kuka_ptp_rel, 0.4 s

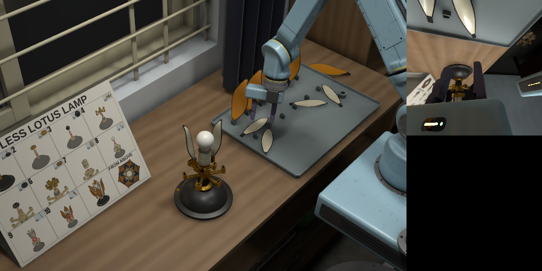R joints 19 45 21 121 -4 30 -131, 460 36 125, -16 29 -94, -88 -47 1, 43. Torso joints 532. Base. Camera -202 1042 1139, 50 -55 -67, -73 -69 2

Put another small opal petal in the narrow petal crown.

PTP_REL {A1 2.33, A2 7.34, A3 -2.40, A4 -3.26, A5 -2.12, A6 -2.05, A7 -6.72}
